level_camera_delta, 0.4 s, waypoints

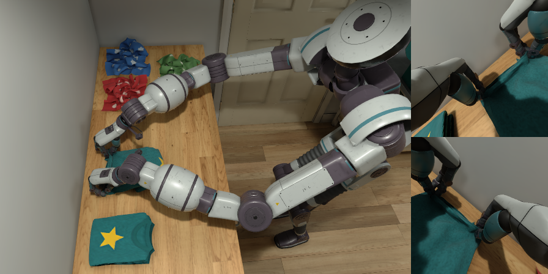R -356 1193 820, -12 99 -2, -94 -12 -31, 0, tips 21 46 153, 29 63 155, 7 61 154. L -339 1192 641, -13 99 -3, 99 13 -9, 0, tips 22 -49 153, 32 -63 154, 4 -59 153. Base. Camera 2019, 4 79 61, 100 -5 0

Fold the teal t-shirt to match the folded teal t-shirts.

R475500495499500507501t506535484i499476489m500489494 L477499495498500506501t504467484i497522489m503510494 B500500500
